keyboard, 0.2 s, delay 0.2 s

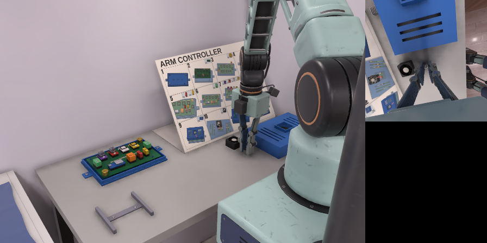R 190 571 960, 1 100 1, 63 0 -78, 13. Base. Camera 598, -1 45 89, 100 1 0

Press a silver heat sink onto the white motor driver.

> a6 r25 s1 x13
